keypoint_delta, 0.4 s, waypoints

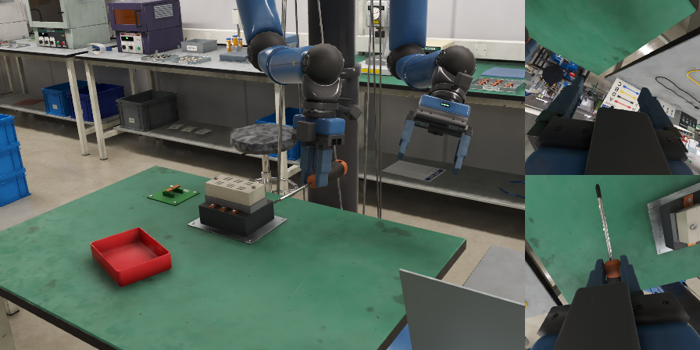R 79 419 1044, -11 98 -17, -70 5 72, 27. L 298 382 1023, -38 67 -64, 92 23 -30, 94. Base. Camera 560, -2 36 93, 100 5 0

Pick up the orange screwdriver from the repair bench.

R498497506491500507509499488 L498497505501499500501500500 B434459487
